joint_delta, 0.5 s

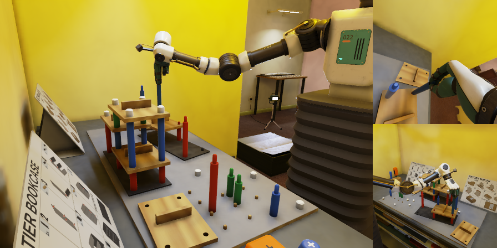R joints 46 49 52 -10 -103 79, 365 -738 283, -4 -7 -100, -48 -87 8, 1, tips 16 39 124, 24 56 126, 6 54 125, -10 43 56, -22 42 51. Torso joints 447. Base. Camera 1035 330 450, -59 -75 -30, -78 62 1

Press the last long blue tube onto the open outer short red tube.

R504498492491504503499t500514495i498491497m500493497r500499500l501499500 B500500500
